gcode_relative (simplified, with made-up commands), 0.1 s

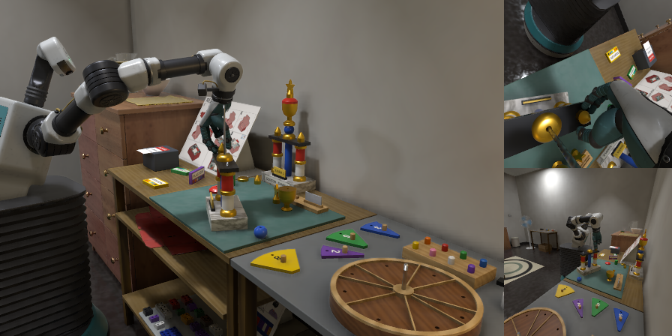R 427 -588 925, 21 -30 -93, -16 93 -34, 30, tips 15 24 124, 24 70 125, 7 69 125, -10 40 66, -22 39 60. Base. Camera -404 -1550 1210, 68 69 -27, 71 -70 0

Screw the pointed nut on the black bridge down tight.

G91 G1 X-0.8 Y-0.3 Z-0.4 A0.1 B0.0 C10.6 S30.1
